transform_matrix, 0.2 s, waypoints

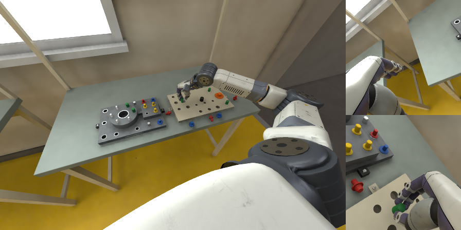R 531 -324 84, 0 0 -100, 97 26 0, 7, tips 15 35 124, 24 58 126, 7 57 125, -10 41 57, -21 40 52. L 372 399 325, 0 0 -100, -100 0 0, 96, tips 15 12 123, 21 -106 124, 4 -106 125, -13 -107 122, -28 -104 102. Base. Head -28 50. Camera 117 -37 542, 56 -30 -77, -47 -88 0
right matrix: -0.256 0.967 0.003 0.531 0.967 0.256 0.001 -0.324 0.000 0.003 -1.000 0.084; gripper: 0.007; thumb: 0.015 0.035 0.124; index: 0.024 0.058 0.126; middle: 0.007 0.057 0.125; ring: -0.010 0.041 0.057; little: -0.021 0.040 0.052
left matrix: -0.001 -1.000 0.000 0.372 -1.000 0.001 0.001 0.399 -0.001 0.000 -1.000 0.325; gripper: 0.096; thumb: 0.015 0.012 0.123; index: 0.021 -0.106 0.124; middle: 0.004 -0.106 0.125; ring: -0.013 -0.107 0.122; little: -0.028 -0.104 0.102
base: 0.000 0.000 0.000
head: -0.493 0.875

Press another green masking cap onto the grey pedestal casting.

right matrix: -0.257 0.967 0.001 0.536 0.967 0.257 0.000 -0.266 0.000 0.001 -1.000 0.099; gripper: 0.000; thumb: 0.017 0.051 0.119; index: 0.022 0.052 0.123; middle: 0.006 0.049 0.122; ring: -0.011 0.042 0.057
left matrix: -0.002 -1.000 0.000 0.373 -1.000 0.002 0.000 0.399 0.000 0.000 -1.000 0.325
head: -0.492 0.875
